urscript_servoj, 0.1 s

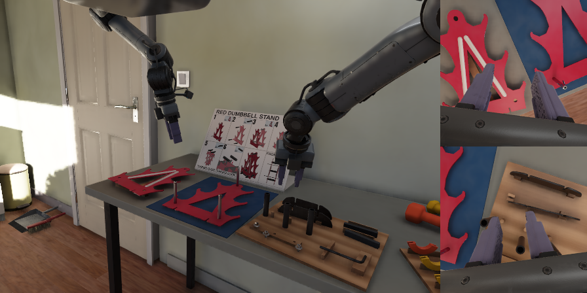R joints 9 62 -62 115 -18 -40 -110, 327 -240 127, 37 19 -91, 40 -92 -3, 34. L joints 76 46 -125 124 -41 -40 -62, 314 175 193, 21 -13 -97, -57 -82 -1, 52. Torso joints 650. Base. Camera -415 -477 400, 82 52 -24, 54 -84 4
servoj([0.1534, 1.0794, -1.0888, 2.0030, -0.3101, -0.7063, -1.9139]) # right
rq_move(163) # right
servoj([1.3270, 0.8064, -2.1742, 2.1691, -0.7203, -0.6991, -1.0869]) # left
rq_move(113) # left
set_torso([0.650])
set_base([0.000, 0.000, 0.0000])

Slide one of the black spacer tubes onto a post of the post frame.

servoj([0.1110, 1.0267, -1.1608, 1.9937, -0.0971, -0.7021, -2.1405]) # right
servoj([1.1945, 1.0266, -2.1621, 2.1806, -0.4780, -0.7467, -1.4097]) # left
